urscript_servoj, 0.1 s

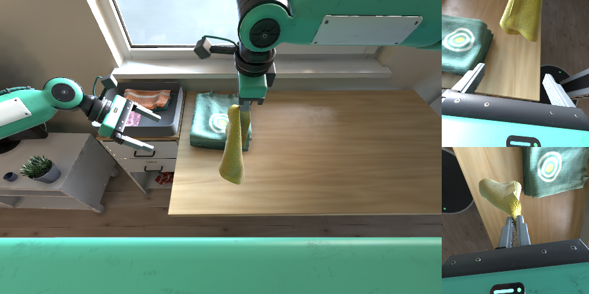R joints 107 29 -89 120 95 -91 0, 476 -57 1150, 21 0 -98, 98 1 21, 5. L joints 75 71 -83 119 122 -52 -57, 480 202 1040, 1 -77 -64, -100 -1 0, 103. Torso joints 679. Base. Head 0 54. Camera 128 1 1460, 58 0 -81, 0 -100 0
servoj([1.8676, 0.5096, -1.5520, 2.0895, 1.6598, -1.5889, 0.0043]) # right
rq_move(243) # right
servoj([1.3172, 1.2409, -1.4557, 2.0822, 2.1377, -0.9018, -0.9979]) # left
rq_move(17) # left
set_torso([0.679])
set_base([0.000, 0.000, 0.0000])
set_head([-0.0004, 0.9481])

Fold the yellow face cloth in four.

servoj([1.8678, 0.5096, -1.5518, 2.0898, 1.6599, -1.5890, 0.0052]) # right
rq_move(239) # right
set_base([0.000, 0.000, 0.0003])
